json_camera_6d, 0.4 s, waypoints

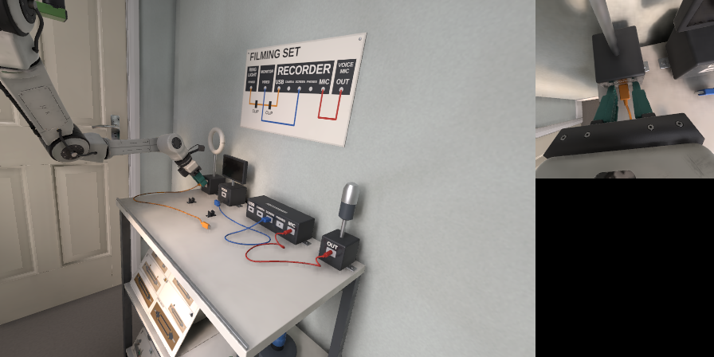R -297 15 1122, 38 68 63, 68 26 -69, 28. Base. Camera 383, 12 -96 -25
{"arm": {"position": [-0.297, 0.015, 1.122], "rotation": [0.628, -0.685, 0.369, 0.681, 0.256, -0.686], "gripper": 0.028}, "base": [0.000, 0.000, 0.000]}

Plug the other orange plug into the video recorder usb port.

{"arm": {"position": [-0.298, 0.008, 1.118], "rotation": [0.627, -0.688, 0.366, 0.681, 0.255, -0.687], "gripper": 0.029}, "base": [0.000, 0.000, 0.001]}
